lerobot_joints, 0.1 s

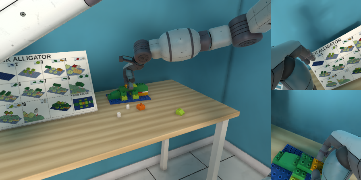R joints 62 29 -80 85 21 -67 84, 754 -69 799, 3 7 -100, 96 -27 1, 14, tips 24 34 133, 26 81 133, 8 55 79. L joints 33 53 -3 112 50 -89 20, 635 451 1131, 0 0 -100, -100 0 0, 119, tips 21 14 152, 30 -130 154, 6 -130 154. Torso joints 561. Base. Camera -151 461 1199, 78 -50 -37, -53 -85 1
{"right_j1.pos": 62.0, "right_j2.pos": 28.8, "right_j3.pos": -79.7, "right_j4.pos": 84.5, "right_j5.pos": 21.3, "right_j6.pos": -67.0, "right_j7.pos": 84.4, "right_grip.pos": 12, "right_thumb_x.pos": 24.3, "right_thumb_y.pos": 33.9, "right_thumb_z.pos": 132.8, "right_index_x.pos": 26.1, "right_index_y.pos": 80.7, "right_index_z.pos": 133.4, "right_middle_x.pos": 8.4, "right_middle_y.pos": 55.4, "right_middle_z.pos": 78.9, "left_j1.pos": 32.8, "left_j2.pos": 53.2, "left_j3.pos": -3.4, "left_j4.pos": 112.2, "left_j5.pos": 50.1, "left_j6.pos": -88.5, "left_j7.pos": 19.6, "left_grip.pos": 100, "left_thumb_x.pos": 21.4, "left_thumb_y.pos": 13.5, "left_thumb_z.pos": 151.9, "left_index_x.pos": 29.9, "left_index_y.pos": -129.6, "left_index_z.pos": 153.6, "left_middle_x.pos": 5.8, "left_middle_y.pos": -130.1, "left_middle_z.pos": 154.5, "t1.pos": 560.9, "forward.pos": 0.0, "left.pos": 0.0, "turn_left.pos": 0.0}

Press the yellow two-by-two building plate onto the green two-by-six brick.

{"right_j1.pos": 62.1, "right_j2.pos": 29.1, "right_j3.pos": -79.4, "right_j4.pos": 85.3, "right_j5.pos": 21.1, "right_j6.pos": -67.4, "right_j7.pos": 84.5, "right_grip.pos": 12, "right_thumb_x.pos": 24.2, "right_thumb_y.pos": 34.6, "right_thumb_z.pos": 132.1, "right_index_x.pos": 26.1, "right_index_y.pos": 81.3, "right_index_z.pos": 134.5, "right_middle_x.pos": 8.4, "right_middle_y.pos": 55.4, "right_middle_z.pos": 78.0, "left_j1.pos": 33.1, "left_j2.pos": 53.3, "left_j3.pos": -3.2, "left_j4.pos": 112.4, "left_j5.pos": 50.3, "left_j6.pos": -88.7, "left_j7.pos": 19.7, "left_grip.pos": 100, "left_thumb_x.pos": 21.4, "left_thumb_y.pos": 13.5, "left_thumb_z.pos": 151.9, "left_index_x.pos": 30.0, "left_index_y.pos": -129.6, "left_index_z.pos": 153.6, "left_middle_x.pos": 5.8, "left_middle_y.pos": -130.1, "left_middle_z.pos": 154.5, "t1.pos": 559.9, "forward.pos": 0.0, "left.pos": -0.1, "turn_left.pos": 0.0}
